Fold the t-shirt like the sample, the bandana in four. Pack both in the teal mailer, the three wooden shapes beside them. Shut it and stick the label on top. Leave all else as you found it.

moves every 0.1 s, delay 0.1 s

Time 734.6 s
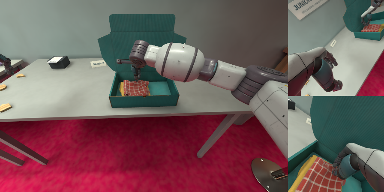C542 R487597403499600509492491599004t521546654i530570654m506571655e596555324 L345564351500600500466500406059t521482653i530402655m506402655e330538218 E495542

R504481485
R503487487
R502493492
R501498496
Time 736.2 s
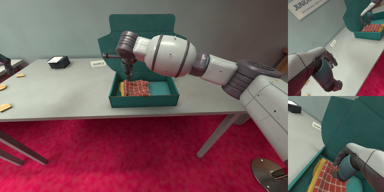C542 R474593395500600504492496600016t521540654i530576655m506577655e586553328 L345564351500600500466500406059t521482653i530402655m506402655e330538218 E495542

R484510498498500500500t500496500i500504500m500504500
R487513499497500500500t500499500i500501500m500500499
R493516500t500496500i500504500m500503500
R498518500499500500500t500499500i500501500m500501500
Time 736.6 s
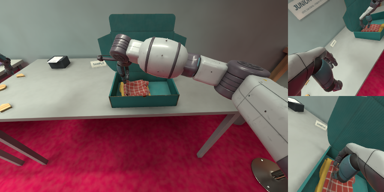C542 R469597394500600500492500600021t521537654i530579655m506579654e581554329 L345564350500600500466500406059t521482653i530402655m506402655e330538218 E495542

R500520499t500496500i500504500m500504500
R500520500t501499500i500501500m500501500e499507499
R500519500t501496500i500504500m500504500
R500518500t500494500i500506500m500506500
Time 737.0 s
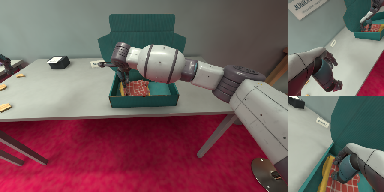C542 R468606394500600500492500600027t521534654i530582655m506582654e581559328 L345564351500600500466500406059t521482653i530402655m506402655e330538218 E495542

R500515500t500491500i500509500m500510500
R500510500t500491500i500509500m500509500
R500499500t500492500
R500489500t500494500i500505500
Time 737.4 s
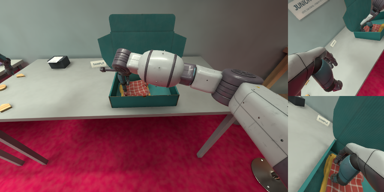C542 R468610394500600500492500600046t521525653i530592655m506592654e581561328 L345564351500600500466500406059t521482653i530402655m506402655e330538218 E495542

R501479500t500495500
R502475500t500498500i500501500e502485502
R508476501t500501500i500499500
R515480501
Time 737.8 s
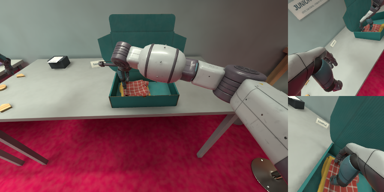C542 R470601394500600500492500600052t521521653i530594655m506593654e582557328 L345564351500600500466500406059t521482653i530402655m506402655e330538218 E495542

R523487501
R526492502
R528497502
R528498502e524497493
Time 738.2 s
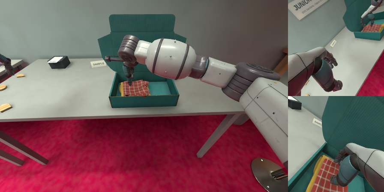C542 R480597395500600500492500600050t521523653i530593655m506593654e590556326 L345564351500600500466500406059t521482653i530402655m506402655e330538218 E495542

R529500502e525497492
R528501503e525498491
R528503502
R527506502
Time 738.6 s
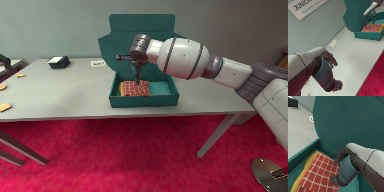C542 R490597396500600500492499600050t521523653i530593655m506593654e598555324 L345564351500600500466500406059t521482653i530402655m506402655e330538218 E495542

R523512502
R516518501
R509523501
R504526500e503509497
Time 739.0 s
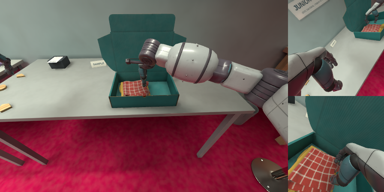C542 R499604396500600500492500600050t521523653i530593655m506593654e606559319 L345564351500600500466500406059t521482653i530402655m506402655e330538218 E495542

R501522501
R500516500
R500508500
hold
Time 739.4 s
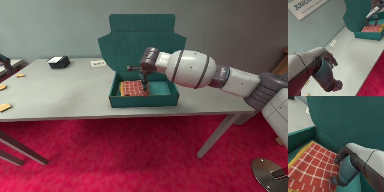C542 R499611396500600500492500600050t521523653i530593655m506593654e607561319 L345564350500600500466500406059t521482653i530402655m506402655e330538218 E495542

hold
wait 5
R500490500
R500478499
R501465499
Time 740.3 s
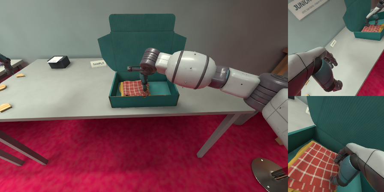C542 R499609396500600500492500600050t521523653i530593655m506593654e607560319 L345564350500600500466500406059t521482653i530402655m506402655e330538218 E495542

R504459497500499500500e503479502
R511456495500494500500e513476497
R518459493499489500500e523477491
R526464491499487500500e529484486
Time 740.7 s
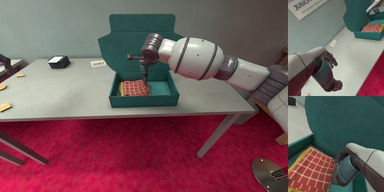C542 R502592395500600501487499599050t521523653i530593655m506593654e612551318 L345564351500600500466500406059t521482653i530402655m506402655e330538218 E495542

R533469490499487500500e534487481
R537475489500488500500
R540478489500488500500
R542484489499487500500
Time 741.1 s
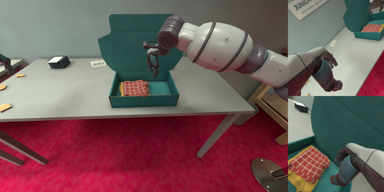C542 R515579391500600501469499595050t521523653i530593655m506593654e626547309 L345564351500600500466500406059t521482653i530402655m506402655e330538218 E495542

R544487489499486500500
R545491489499485501500e535495469
R545493489499485501500
R546495490499484500500
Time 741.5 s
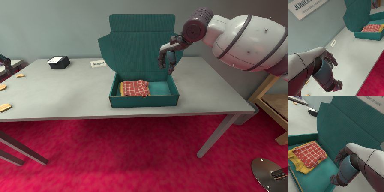C542 R534574386500600501451499587050t521523653i530593655m506593654e640545296 L345564351500600500466500406059t521482653i530402655m506402655e330538218 E495542

R546497490499484500500
R546497491499485500500
R546497491499485500500
R546498491499485500500e520497473
